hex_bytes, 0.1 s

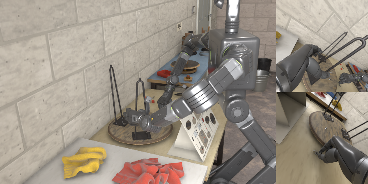R 154 800 1616, 4 99 -10, -62 -6 -78, 0, tips 15 39 124, 17 53 126, 6 43 71, -10 40 63, -21 39 57. L -22 599 1258, 23 23 94, 97 -4 -23, 80, tips 15 1 124, 21 -94 125, 4 -94 126, -13 -95 122, -27 -95 107. Base. Camera 818, -2 37 93, 100 4 0

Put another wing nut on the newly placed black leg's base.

80280B7E5800800800FFF8008008008008008008008008008008008008008008008008008008008008002B3800800800800800800800800800800800800800800800800800800
